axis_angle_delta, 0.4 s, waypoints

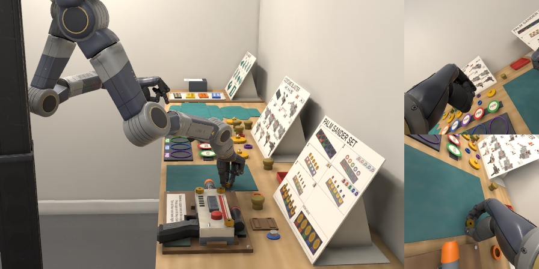R 528 -49 7, 0 0 -100, 70 71 0, 17, tips 15 31 124, 24 62 126, 6 63 125, -10 43 56, -22 42 51. L 408 277 220, 62 -16 -76, -74 20 -64, 0, tips 21 -44 80, 17 -48 124, 6 -44 74, -10 -40 66, -22 -39 59. Base. Camera -38 -1517 614, 30 91 -27, 95 -31 1

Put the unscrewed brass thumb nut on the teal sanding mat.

right position: 0.0 -0.1 0.1; rotation: 0.41 -0.17 -0.90 0.1; gripper: 2.4; thumb: 0.0 -0.5 0.0; index: 0.0 0.5 0.0; middle: 0.0 0.4 0.0; ring: 0.0 0.0 0.0; little: 0.0 0.0 0.0
left position: 0.0 0.0 0.0; thumb: 0.0 0.0 0.1; index: 0.0 0.0 0.0; middle: 0.0 0.0 0.0; ring: 0.0 0.0 0.0; little: 0.0 0.0 0.0
base: 0.0 0.0 0.0
